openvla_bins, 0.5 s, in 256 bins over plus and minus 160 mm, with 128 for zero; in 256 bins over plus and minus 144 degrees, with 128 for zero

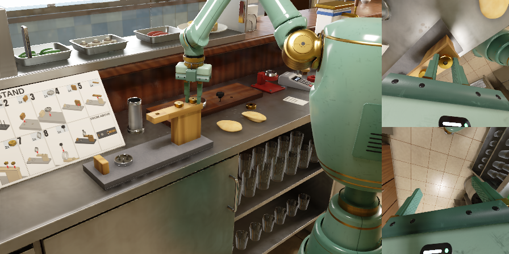R 952 -233 1364, -1 90 43, -92 -17 35, 110. L 8 -93 1322, -2 90 43, 97 11 -19, 28. Base. Camera 1557, 1 -90 -43

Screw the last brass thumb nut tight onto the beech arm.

128 128 128 128 128 128 255 128 127 127 128 128 128 108 128 128 128
